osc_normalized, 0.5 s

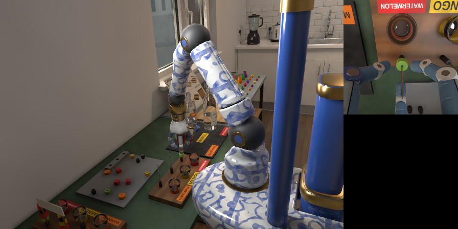R 403 -181 98, 0 -1 -100, 49 87 0, 38, tips 0 -27 146, 23 13 147, -23 13 146. Base. Camera -103 709 707, 48 -79 -39, -87 -48 -9

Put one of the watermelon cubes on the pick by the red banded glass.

[0.195, 0.276, 0.341, 0.003, 0.003, -0.104, 0.46, 0.000, 0.000, 0.000, 0.000, 0.000, 0.000, 0.000, 0.000, 0.000, 0.000, 0.000, 0.000]
